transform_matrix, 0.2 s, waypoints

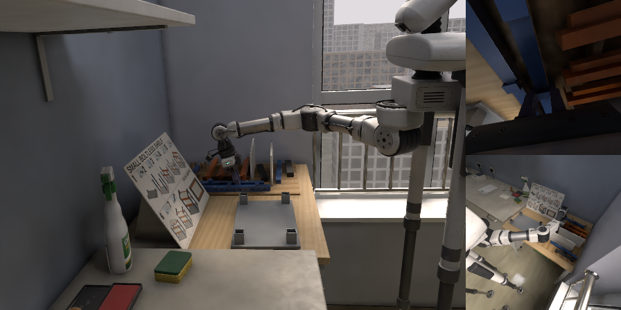R 765 -264 26, -28 1 -96, -2 -100 0, 22. Base. Camera 599 1184 579, 12 -95 -28, -99 -11 -5
matrix: 0.960 -0.024 -0.279 0.765 -0.023 -1.000 0.009 -0.264 -0.279 -0.002 -0.960 0.026; gripper: 0.022
base: 0.000 0.000 0.000

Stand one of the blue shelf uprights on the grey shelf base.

matrix: 0.960 -0.024 -0.278 0.765 -0.022 -1.000 0.009 -0.264 -0.278 -0.003 -0.961 0.041; gripper: 0.011
